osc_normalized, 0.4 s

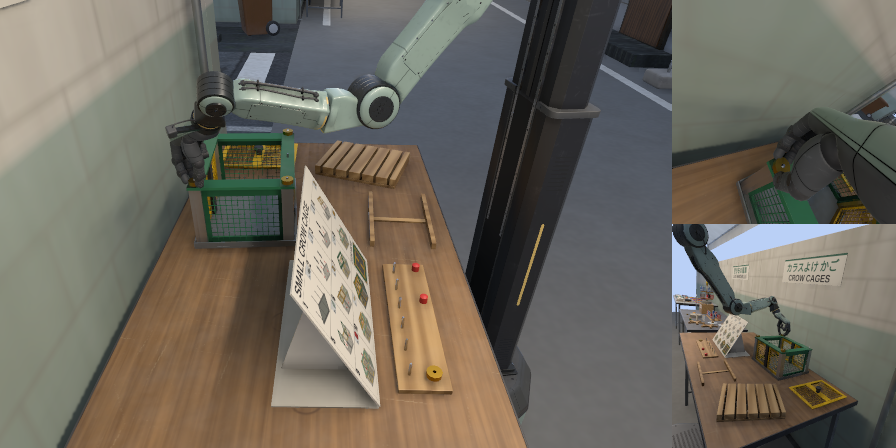R 748 30 196, 0 0 -100, 55 -83 0, 19, tips 15 35 148, 31 70 149, 8 75 150, -13 51 67. Base. Camera 559 1072 737, -13 -83 -55, -99 13 3

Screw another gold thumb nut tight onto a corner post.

[0.005, -0.001, 0.000, -0.003, 0.000, -0.489, 1.00, -0.016, -0.002, 0.006, -0.001, -0.012, 0.000, -0.001, -0.022, -0.006, 0.000, 0.000, 0.000, 0.000, 0.000, -0.001]
